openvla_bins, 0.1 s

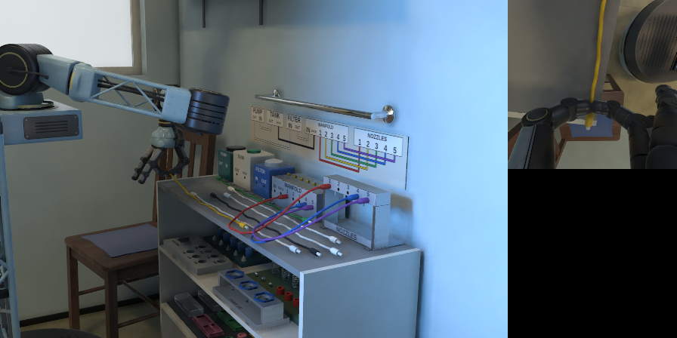R -297 23 2072, -1 98 21, -84 11 -53, 0, tips 0 -11 157, 30 112 167, 0 6 159, -30 112 167. Camera 491, 0 -98 -21

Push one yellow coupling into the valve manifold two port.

136 110 126 131 139 125 0 128 128 128 128 126 129 128 129 129 128 126 129
